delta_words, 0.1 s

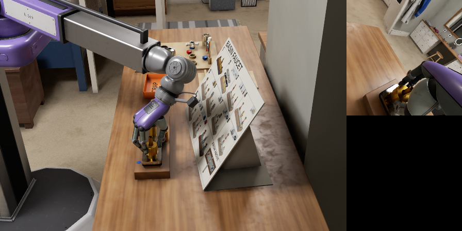R -90 739 1027, 0 100 0, -88 0 -47, 29, tips 15 25 122, 25 69 123, 6 70 123, -8 29 64, -17 31 56. Camera 824, -2 53 85, 100 4 0

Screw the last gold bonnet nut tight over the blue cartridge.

R right 0 tipaway 0 close 1t499499500i500501500m499500500r500500500l501500501
